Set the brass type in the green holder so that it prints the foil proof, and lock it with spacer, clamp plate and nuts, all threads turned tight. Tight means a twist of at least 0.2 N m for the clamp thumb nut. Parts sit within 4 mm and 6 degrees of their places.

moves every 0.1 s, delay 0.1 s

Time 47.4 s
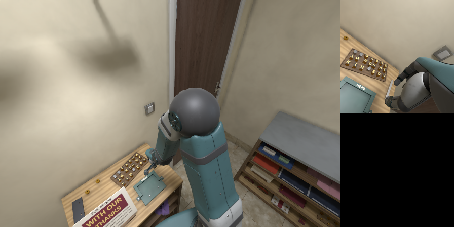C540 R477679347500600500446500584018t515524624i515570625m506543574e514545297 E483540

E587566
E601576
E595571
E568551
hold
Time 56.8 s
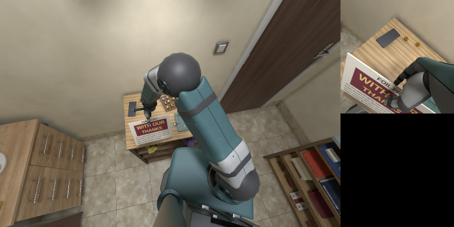C564 R469694331501586450483550585018t515524625i515570626m506543573e507559299 E514563

R498479512
R498477513500502500500
R498482510
hold
R500498501
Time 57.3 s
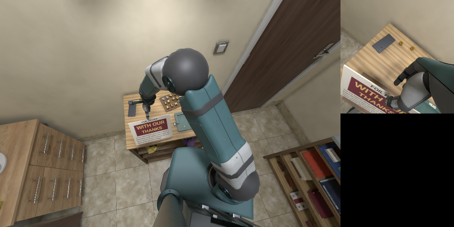C564 R468685336500586450485550585018t515524625i515570626m506543574e511555297 E514563

hold
hold
R504493504500502500500t500503499i500496499
R509487509501504501500t501507498i501492498m500501498
R520489519503508503500t500502499i500497499m500501500
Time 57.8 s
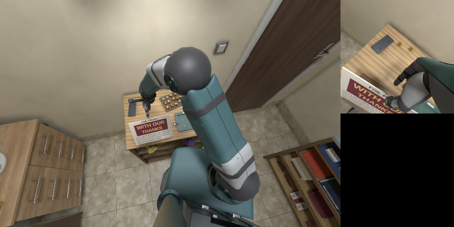C564 R469682337499586450486550586015t515525624i515568625m506543574e512554297 E514563

R530494530505513505500t500504499i500496499m500500499
R537497538507516506500t500505499i500496499m500500497
R542498542508517506500
R544499544508518506500m500500497
R544502544508518506500t499494502i499505502m500500504
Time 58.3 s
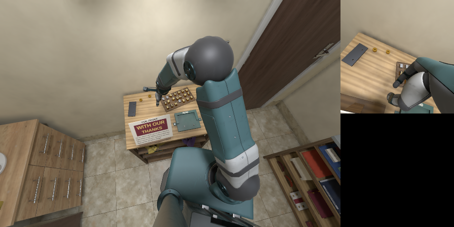C564 R485680356479590463505539592005t516532622i516561624m507544570e522551300 E514563

R544508544509517505500t500498501i500502501m500500503
R543515543509515505500t499496501i499504501m500500504
R541522541509514505500t500499501
R539528539510513504500t500498501
R537534536509512504500
